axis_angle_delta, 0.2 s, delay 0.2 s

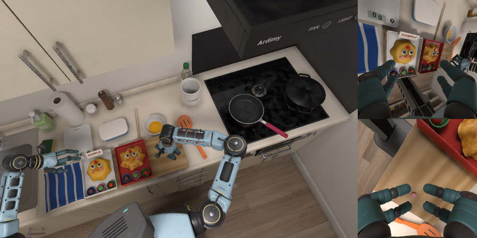R 431 -149 948, -7 12 -99, 80 60 1, 19, tips 18 -18 109, 19 17 109, -19 18 109, -19 -18 109. L 481 297 1111, 9 -52 -85, 15 -83 53, 86, tips 19 51 131, 19 -51 131, -19 -51 131, -19 51 131. Base. Camera 60 -159 2061, 44 -9 -89, -30 -95 -5

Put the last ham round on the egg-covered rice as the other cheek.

right position: -0.3 -1.6 -4.7; rotation: -0.24 0.25 0.94 2.8; gripper: 1.9; thumb: 0.0 0.1 0.0; index: 0.0 0.0 0.0; middle: 0.0 0.0 0.0; ring: 0.0 0.0 0.0
left position: 0.1 0.0 0.0; rotation: 0.99 0.06 0.08 0.1; gripper: 8.7; thumb: 0.0 0.0 0.0; index: 0.0 -0.1 0.0; middle: 0.0 0.0 0.0; ring: 0.0 0.0 0.0
base: 0.0 0.0 0.0
